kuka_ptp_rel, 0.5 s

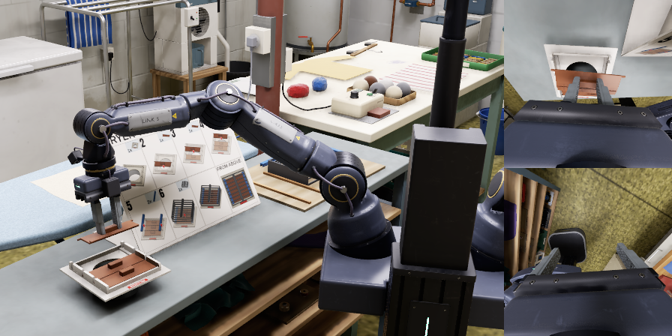R joints -2 10 -1 82 -20 88 1, 431 -303 1115, 0 0 -100, 0 -100 0, 110. L joints 95 40 -59 48 41 93 -82, -196 691 989, -8 -12 -99, 80 -60 1, 31. Torso joints 485. Base. Camera -1488 173 1690, 91 15 -38, 17 -99 2

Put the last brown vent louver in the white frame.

L: PTP_REL {A1 1.90, A2 3.89, A3 1.86, A4 -1.43, A5 1.44, A6 -2.54, A7 1.71}
L: GRIP(0.5)
